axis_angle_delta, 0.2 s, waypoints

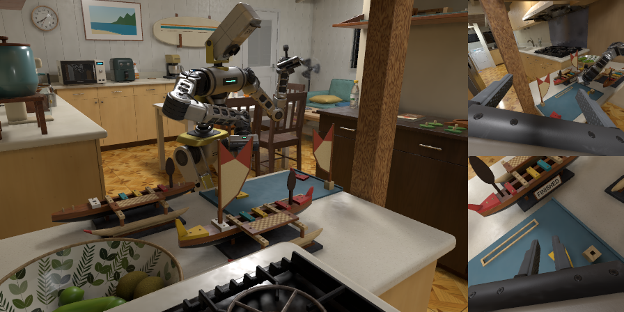R 407 -323 877, 45 -55 -70, -77 -64 0, 22. L 311 238 1211, 57 -82 -7, -77 -50 -38, 110. Base. Camera 1042 -1322 1276, -54 79 -29, 82 57 0

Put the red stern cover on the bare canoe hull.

right position: 1.3 4.8 -0.4; rotation: -0.12 -0.09 0.99 9.1
left position: 0.0 0.0 0.0
base: 0.0 0.0 0.0
